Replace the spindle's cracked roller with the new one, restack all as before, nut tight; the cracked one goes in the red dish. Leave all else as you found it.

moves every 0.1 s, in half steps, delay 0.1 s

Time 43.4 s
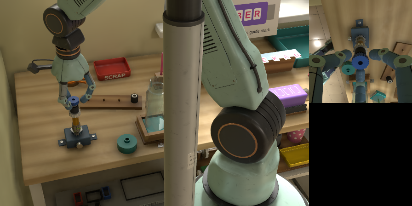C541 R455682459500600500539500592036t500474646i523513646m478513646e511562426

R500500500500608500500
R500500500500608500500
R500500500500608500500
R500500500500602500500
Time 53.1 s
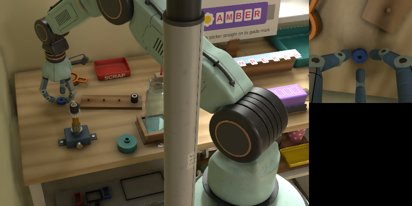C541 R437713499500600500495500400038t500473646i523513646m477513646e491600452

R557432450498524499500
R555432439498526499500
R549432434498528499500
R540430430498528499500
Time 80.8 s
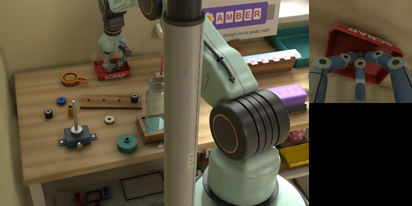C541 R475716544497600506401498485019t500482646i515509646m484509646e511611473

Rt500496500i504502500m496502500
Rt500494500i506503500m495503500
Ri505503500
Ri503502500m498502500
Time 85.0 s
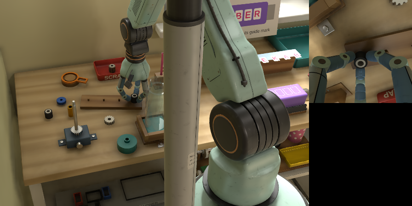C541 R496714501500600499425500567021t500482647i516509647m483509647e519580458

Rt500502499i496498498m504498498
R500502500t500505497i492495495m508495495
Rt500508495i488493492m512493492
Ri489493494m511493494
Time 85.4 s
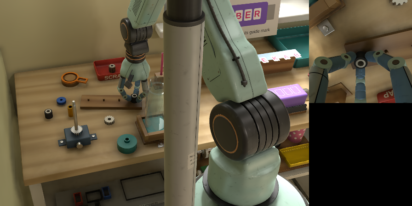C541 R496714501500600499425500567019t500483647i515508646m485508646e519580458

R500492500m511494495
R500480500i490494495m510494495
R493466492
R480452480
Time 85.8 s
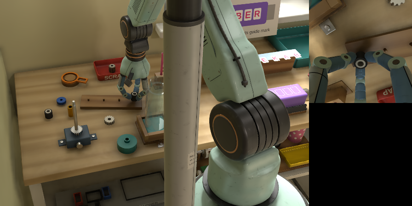C541 R496711501500600499425500567018t500483646i515508646m485508646e519579457

R465444463
R452442450
R444444441
R441444439
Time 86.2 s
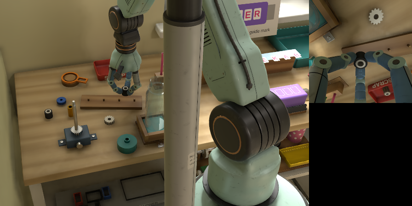C541 R487699493500600500425500567018t500483646i515508646m485508646e519571448

R442444437
R442444437
R443444440
R443444440
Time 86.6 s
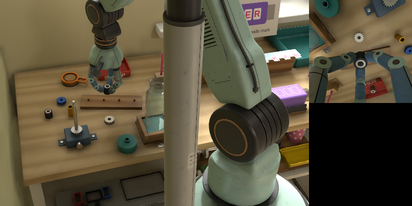C541 R473685477500600500425500567018t500483646i515508646m485508646e517562434

R443444440
R444444439
R446448443
R451452449
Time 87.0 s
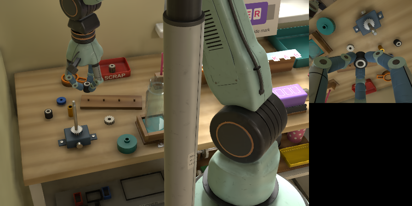C541 R462675466500600500425500567018t500483646i515508646m485508646e518559427

R464472462
R479496478
R490510490
hold
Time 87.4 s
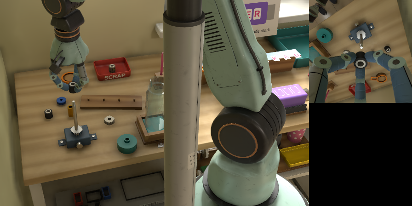C541 R455671459500600500425500567018t500483646i515508646m485508646e516558423

hold
hold
R500516500
R500532500
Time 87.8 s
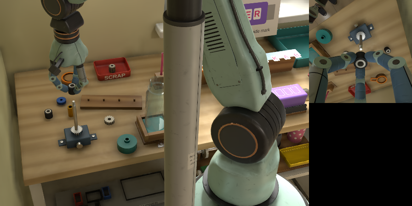C541 R455671459500600500425500567018t500483646i515508646m485508646e516558423

R499536502
R500530500
R500526500502500501500
R500530500
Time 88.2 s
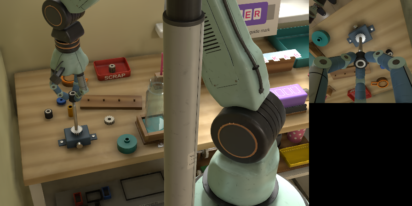C541 R455679459500600500425500567018t500483646i515508646m485508646e513560425

R500544500
R500560500
R500570500
R500576500
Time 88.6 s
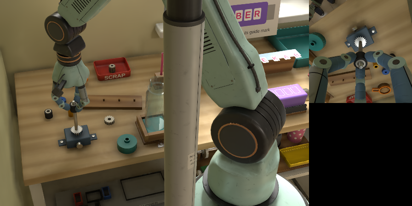C541 R455691459500600500425500567018t500483646i515508646m485508646e507565429

R500570500
R500560500
R500542500
R500526500
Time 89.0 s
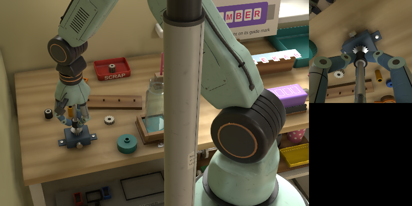C541 R455704459500600500425500567018t500483646i515508646m485508646e501572433

R500512500
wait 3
Rt500504499i495497498m505497498
R500498500t500500499i499500500m501500500
Rt500498500i502501500m498501500
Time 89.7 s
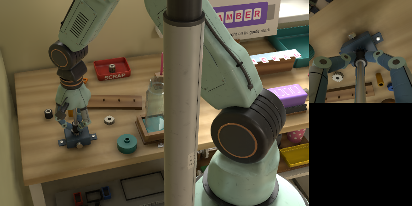C541 R455706459500600500425500567019t500482647i516508647m484508647e500573433

R500496500t500496500i504502500m496502500
R500480500t500494500i505503499m495503499
R500460500i504503500m495503500
R500438500t500497500m497502500
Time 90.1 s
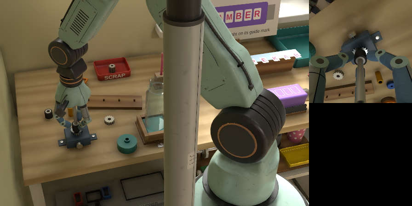C541 R455703459500600500425500567028t500477646i519510646m481511646e501572433

R500422500
R500414500
R500416500
R498426506498498499500
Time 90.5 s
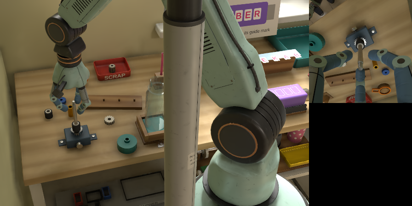C541 R455686459499600500425499567032t500476646i521512646m479512646e509564428

R495440516498494499500
R488474539500494500500
R480508558500494500500
R475536572500492500500
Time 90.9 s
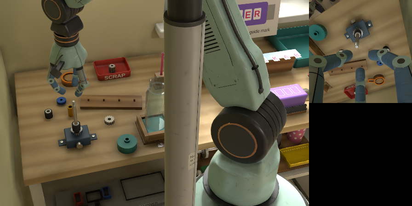C541 R453676464499600500423500564032t500476646i521512646m479512646e513561426

R473550578500490500500
R475566574500490500500
R479578562502490501500
R484586543503490500500
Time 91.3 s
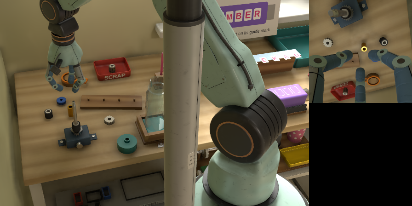C541 R448688480500600499419501558032t500476646i521512646m479512646e504572437

R491586528503490500500
R496568515502492501500
R499546504
R500522500
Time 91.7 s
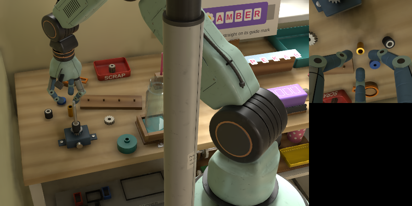C541 R446705486500600500415500553032t500476646i521512646m479512646e497585445

hold
hold
hold
R500512500t500501500i498499500m502499500
R500524500t500505499i494497498m506497498
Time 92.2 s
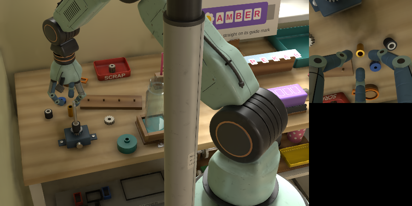C541 R446706486500600500415500553032t500476646i521512646m479512646e496585445

R500532500t500501500i498499500m501500500
R500536500t500504499i495497498m505497498
R500534500t500500501i500500501m500500501
R500522500t500504499i496497498m505497498
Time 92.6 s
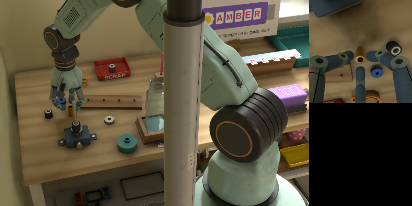C541 R446713486500600500415500553026t500478646i518510646m482510646e495589447

R501512498t500501500i500500501m500500501
Rt500499500i502501501m499501501
Rt500498501
Rm498501501
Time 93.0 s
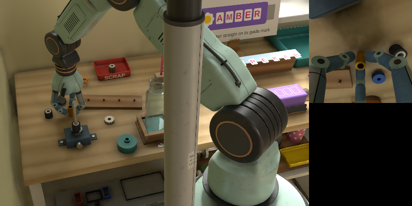C541 R446716485500600500415500553022t500481646i516509646m484509646e494591448

Rt500504500i496498500m503498500
Rt500505500i496498500
Rt500505500i496498500m504498500
Rt500504500i496498500m504498500
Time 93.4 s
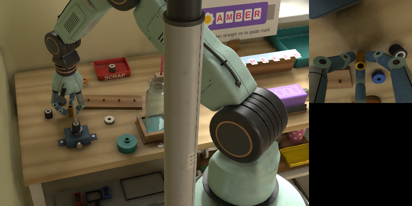C541 R446716485500600500415500553018t500483646i515509647m485509646e494591447

Rt500505500i496498500m504498500
Rt500499500i498499500m502499500
Rt500503498i496497497m504498497
Rt500506497i492495495m508495495
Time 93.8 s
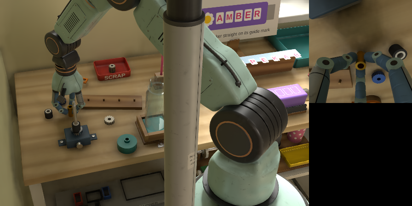C541 R446716485500600500415500553015t500484647i513508647m487508647e494591447

R500498500t500509496i489494494m511494494
R500486500
R505470496
R522448484i491494495
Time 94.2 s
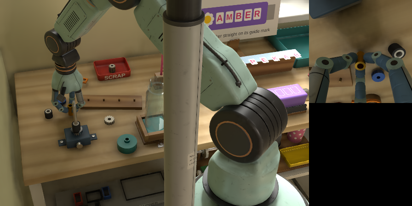C541 R446714485500600500415500553013t500485646i512507646m487507646e494590447

R538432474
R544420463
R540416458
R530414452
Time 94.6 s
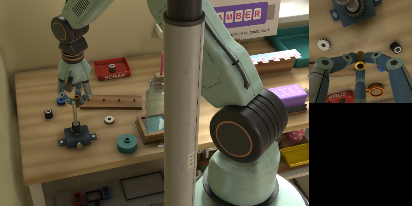C541 R455696478499600500415499553013t500485646i512507646m488507646e504573439

R519414446
R509414443
R499416443
R491426447
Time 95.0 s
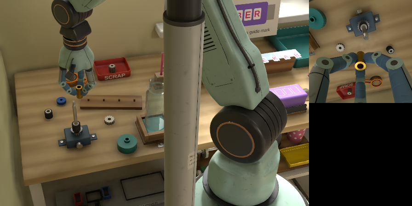C541 R457678466499600501415499553013t500485646i512507646m488507646e514561427

R487442455
R488472470
R492498484
hold
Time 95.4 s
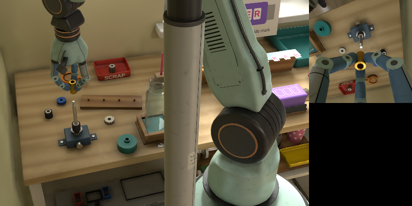C541 R455670459500600500415500553013t500485646i512507646m488507646e517558423

R498504499
hold
R500500500
R500502500
R502514501
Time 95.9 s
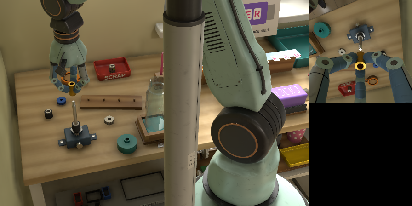C541 R455671459500600500415500553013t500485646i512507646m488507646e516558423

R500528503
R499530502
R500528500
R500528500
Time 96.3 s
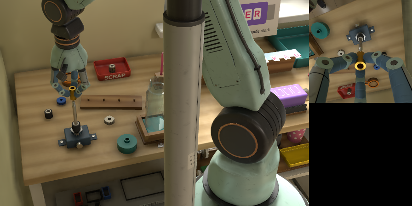C541 R455676459500600500415500553013t500485646i512507646m488507646e514559424

R500534500
R500550500
R500566500
R499570502
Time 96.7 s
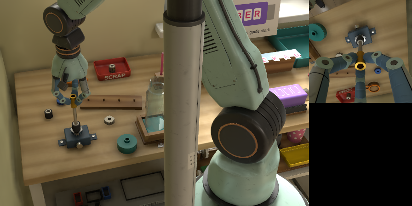C541 R455684459500600500415500553013t500485646i512507646m488507646e510562427

R500562500
R500544500
R500528500
R500512500
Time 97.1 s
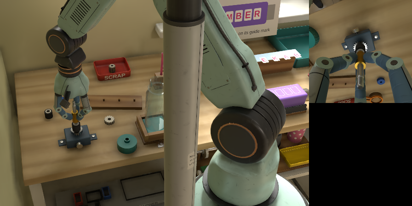C541 R455697459500600500415500553013t500485646i513507646m488507646e504568431

hold
hold
Rt500504498i495497498m505497498
R500498500t500499500i499500500m501500500
Rt500498500i502501500m498501500
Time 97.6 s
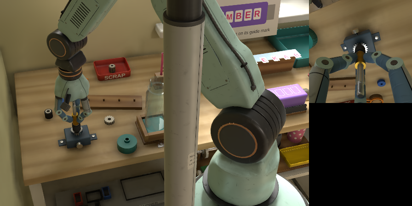C541 R455698459500600500415500553013t500485646i513507646m487507646e503569431

R500496500t500496500i504502500m496502500
R500480500t500490500i509505500m491506500
R500462500t500486500i512507500m488507500
R500438500t500490500
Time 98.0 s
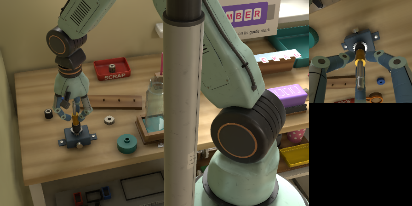C541 R455695459500600500415500553026t500478647i518510647m482510646e504568430

R502424501i506504500
R502426501t500499500
R500442503500504500500
R501472516500508500500
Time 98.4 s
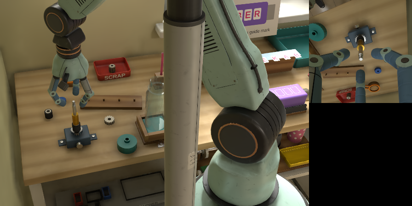C541 R455680459500600500415500553044t500470647i526515647m474515646e511561426

R504504531500510500500
R509536550498516499500
R516554564500520500500
R530564562500522500500
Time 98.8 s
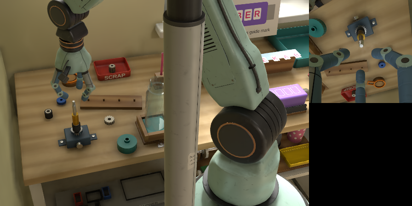C541 R457683467500600500421500561044t500470647i526515647m474515646e512562429

R544568554500524500500
R556570541500526500500
R563568529503524500500
R563566516503522500500
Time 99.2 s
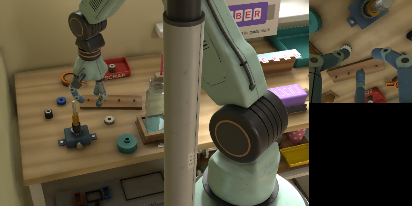C541 R469700478500600500435500576044t500470647i526515647m474515646e510570440

R558566507500520500500
R534554501500516500500
R513538500500510500500
R503520500
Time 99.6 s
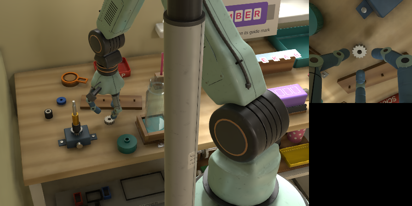C541 R477711479500600500444500583044t500470647i526515647m474515646e509574445

hold
hold
R500514500501510498500i499500500
R500528500501518498500t500504499i495497499m504498499
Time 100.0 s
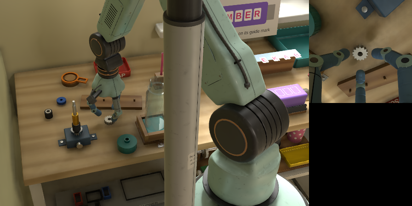C541 R477712479500600500445500584044t500470647i526515647m474515646e509575446

R500532500500514500500t500503500i497498500m503499500
R500526500t500503499i496498499m504498499
R500516500t500499500i501500500m499500500
Rt500500501i501500500m500500501
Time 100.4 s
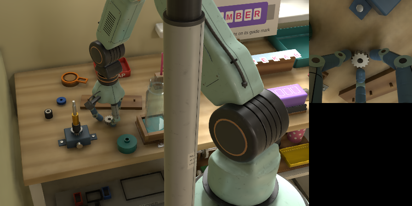C541 R477719479500600500453500588037t500473646i523513646m477513646e506579449

Rt500500501
hold
Rt500505500i496498501m504497500
Rt500506500m505497500
R500498500i496498500m505497500
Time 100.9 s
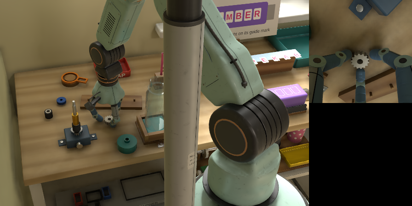C541 R477719479500600500453500588032t500477647i521512647m479512647e506580449

Rt500506500i495497500m505497500
Rt500506500i495497500m505497500
Rt500501499i499499499m502499499
Rt500503498i495497497m506497497
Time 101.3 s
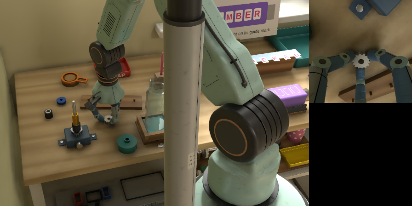C541 R477719479500600500453500588026t500480648i519511648m482511648e506580449

Rt500507496i490495494m510494494
R500498500t500510496i488494494m512493494
R500488500500498500500
R497474500500496500500
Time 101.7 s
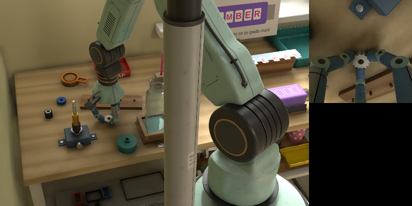C541 R477718479500600500452500588024t500481646i518510646m483510646e506579448

R486452499500490500500
R472436496500486500500
R456428491500484500500
R446426488500482500500
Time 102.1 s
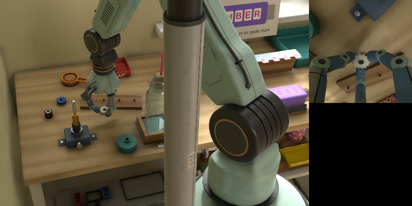C541 R473707479500600500445500584024t500481646i518510646m483510646e508574444

R445424483500482500500
R451422475500482500500
R457420467500480500500
R464422459500480500500
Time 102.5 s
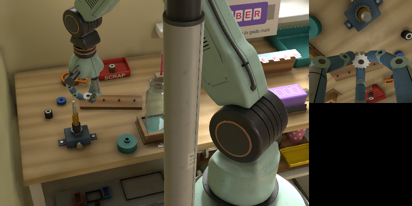C541 R460688473500600501433499574024t500481646i518510646m483510646e510566434

R472424451500480500500
R478426447498482499500
R487438452498484499500
R494456459499488502500
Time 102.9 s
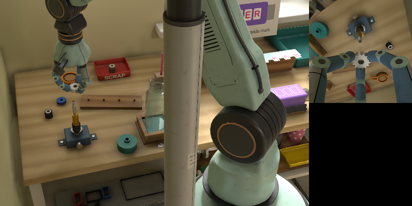C541 R456672463500600501423500564024t500481646i518510646m483510646e515559425

R497482472499490502500
R498502483498492499500
R498508496
hold
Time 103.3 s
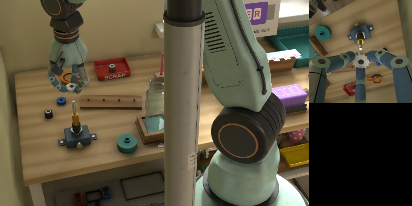C541 R455671458500600500420500560024t500481646i518510646m483510646e517557422

hold
hold
R501518498
R503538500
